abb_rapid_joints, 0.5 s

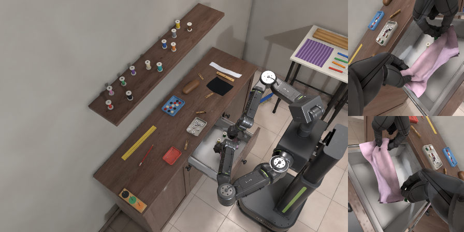R joints 102 12 -109 116 69 -67 86, 392 62 253, -21 -10 -97, 89 40 -23, 0, tips 14 40 101, 19 49 105, 5 46 103, -9 36 47, -18 35 43. L joints 87 68 -96 136 63 -70 55, 399 198 253, -21 6 -98, -93 30 22, 0, tips 13 -37 102, 19 -48 105, 5 -48 104, -8 -36 47, -18 -35 43. Torso joints 604. Base. Camera 69 959 1903, 38 -41 -83, -80 -60 -7
T_ROB_R: MoveAbsJ [102.0,12.1,-108.6,115.8,68.8,-67.3,85.8], vmax, fine, tool0;
T_ROB_R: g_MoveTo 0.0;
T_ROB_R: Set_thumb [13.8,40.5,101.2];
T_ROB_R: Set_index [19.2,48.8,104.7];
T_ROB_R: Set_middle [4.9,45.7,103.4];
T_ROB_R: Set_ring [-8.8,35.7,46.7];
T_ROB_R: Set_little [-18.5,35.4,42.6];
T_ROB_L: MoveAbsJ [86.7,68.0,-95.7,135.5,63.1,-69.5,54.8], vmax, fine, tool0;
T_ROB_L: g_MoveTo 0.0;
T_ROB_L: Set_thumb [13.4,-37.2,102.1];
T_ROB_L: Set_index [19.3,-48.4,104.6];
T_ROB_L: Set_middle [4.6,-48.1,104.2];
T_ROB_L: Set_ring [-8.5,-36.1,46.6];
T_ROB_L: Set_little [-18.2,-35.1,42.6];
Set_torso [604.3];
Set_base [0.0,0.0,0.0];

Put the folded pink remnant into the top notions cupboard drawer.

T_ROB_R: MoveAbsJ [92.7,6.6,-113.5,113.2,67.3,-67.0,88.9], vmax, fine, tool0;
T_ROB_R: g_MoveTo 0.2;
T_ROB_R: Set_thumb [14.2,47.9,97.9];
T_ROB_R: Set_index [18.7,42.1,102.4];
T_ROB_R: Set_middle [4.7,41.1,101.2];
T_ROB_R: Set_ring [-9.0,35.9,46.4];
T_ROB_R: Set_little [-18.1,35.5,42.8];
T_ROB_L: MoveAbsJ [77.4,66.5,-101.8,135.4,56.2,-69.1,58.0], vmax, fine, tool0;
T_ROB_L: Set_thumb [14.3,-47.2,97.9];
T_ROB_L: Set_index [18.1,-40.6,101.6];
T_ROB_L: Set_middle [4.3,-42.7,101.9];
T_ROB_L: Set_ring [-9.0,-35.6,47.0];
T_ROB_L: Set_little [-17.6,-34.3,43.2];
Set_base [-0.1,0.0,0.0];
